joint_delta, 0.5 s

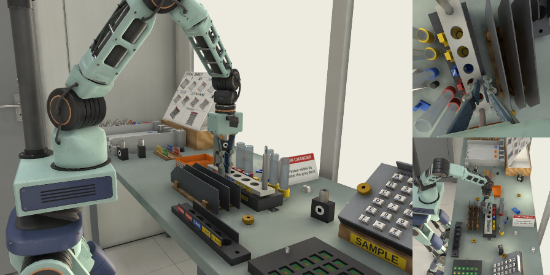R joints 52 38 60 118 -44 50 -60, 446 -23 66, 0 0 -100, -100 -8 0, 9. Torso joints 355. Base. Camera -27 -887 383, 42 88 -21, 90 -43 0

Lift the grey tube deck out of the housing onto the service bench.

R601414633441621626411491 B500500500
